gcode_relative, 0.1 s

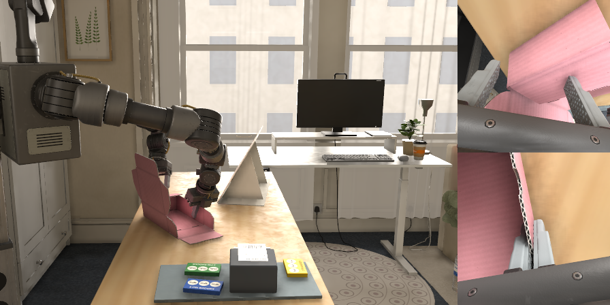R 563 -108 27, 2 50 -86, 100 -5 -1, 3. L 488 61 79, -32 -42 -85, 59 -79 17, 80. Base. Camera -328 -1518 603, 58 79 -20, 81 -59 0

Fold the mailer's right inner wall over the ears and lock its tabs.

T1 G91 G1 X0.0 Y0.0 Z0.0 A0.0 B0.0 C0.0 S1.2
T2 G91 G1 X3.6 Y-1.4 Z-1.4 A-0.5 B-4.1 C-3.2 S52.0
